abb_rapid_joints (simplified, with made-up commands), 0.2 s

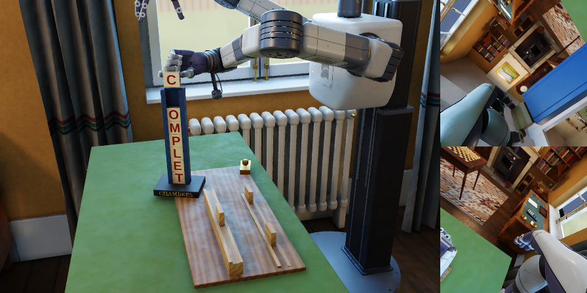R joints 119 15 -79 67 -101 95 -129, 624 -44 469, 0 0 -100, 100 0 0, 96, tips 15 -12 123, 21 106 124, 4 106 125, -13 107 122, -28 104 102. L joints 109 18 -113 104 18 -111 18, 624 160 345, 37 92 8, -93 38 0, 24, tips 15 -19 124, 15 -72 125, 6 -45 63, -10 -42 56, -22 -42 51. Torso joints 622. Camera 730 1266 607, -18 -90 -39, -98 21 -3
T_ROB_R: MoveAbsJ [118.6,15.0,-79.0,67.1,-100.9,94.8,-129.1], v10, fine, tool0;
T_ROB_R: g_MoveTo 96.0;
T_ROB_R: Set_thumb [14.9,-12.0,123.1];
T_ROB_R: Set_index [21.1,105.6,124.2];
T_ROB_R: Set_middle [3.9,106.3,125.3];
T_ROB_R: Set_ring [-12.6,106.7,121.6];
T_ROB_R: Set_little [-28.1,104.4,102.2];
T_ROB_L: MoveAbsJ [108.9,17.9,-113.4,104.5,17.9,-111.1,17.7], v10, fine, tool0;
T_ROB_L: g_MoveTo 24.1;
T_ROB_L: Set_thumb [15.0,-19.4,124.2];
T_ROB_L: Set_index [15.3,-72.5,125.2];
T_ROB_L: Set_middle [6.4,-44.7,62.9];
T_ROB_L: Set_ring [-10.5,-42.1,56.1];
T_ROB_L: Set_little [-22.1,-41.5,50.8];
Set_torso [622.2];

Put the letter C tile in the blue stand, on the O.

T_ROB_L: MoveAbsJ [108.0,17.5,-113.6,104.4,17.3,-111.6,18.6], v40, fine, tool0;
T_ROB_L: g_MoveTo 9.1;
T_ROB_L: Set_thumb [16.9,-42.0,119.2];
T_ROB_L: Set_index [17.9,-50.6,119.3];
T_ROB_L: Set_middle [6.3,-44.7,62.8];
T_ROB_L: Set_ring [-10.7,-42.3,56.0];
T_ROB_L: Set_little [-21.8,-41.5,50.6];
